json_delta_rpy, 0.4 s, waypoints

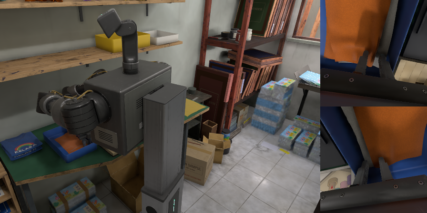R 661 -127 29, 13 -4 -99, 26 97 0, 26. L 472 -77 27, 14 -3 -99, -26 -97 0, 26. Base. Camera -500 710 895, 45 -77 -46, -86 -51 2

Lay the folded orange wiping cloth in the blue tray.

{"right": {"position": {"x": -1.0, "y": 7.7, "z": 46.1}, "rotation": {"roll": -0.8, "pitch": -3.9, "yaw": 0.0}}, "left": {"position": {"x": -0.4, "y": 6.8, "z": 46.7}, "rotation": {"roll": -0.8, "pitch": -3.4, "yaw": 0.0}}}
